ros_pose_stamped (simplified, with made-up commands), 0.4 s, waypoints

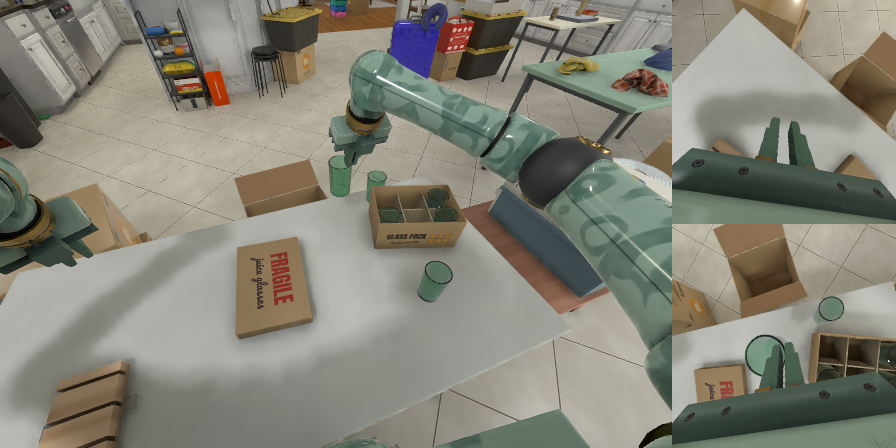R 649 -160 1006, 38 5 -92, 12 -99 0, 5. L 504 361 982, 33 23 -91, 57 -82 0, 14. Base. Head -12 47. Camera 156 -17 1343, 66 -15 -74, -21 -98 0
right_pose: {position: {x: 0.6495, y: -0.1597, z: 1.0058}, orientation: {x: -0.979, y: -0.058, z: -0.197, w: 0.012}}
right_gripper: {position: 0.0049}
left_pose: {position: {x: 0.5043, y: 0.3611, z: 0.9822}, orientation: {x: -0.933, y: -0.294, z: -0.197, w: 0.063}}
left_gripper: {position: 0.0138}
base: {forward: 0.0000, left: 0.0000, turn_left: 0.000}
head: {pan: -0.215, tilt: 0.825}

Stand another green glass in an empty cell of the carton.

right_pose: {position: {x: 0.6339, y: -0.2837, z: 1.0007}, orientation: {x: -0.981, y: -0.040, z: -0.190, w: 0.016}}
right_gripper: {position: 0.0000}
left_pose: {position: {x: 0.5046, y: 0.3607, z: 0.9824}, orientation: {x: -0.933, y: -0.294, z: -0.198, w: 0.063}}
base: {forward: 0.0000, left: -0.0001, turn_left: 0.000}
head: {pan: -0.214, tilt: 0.826}
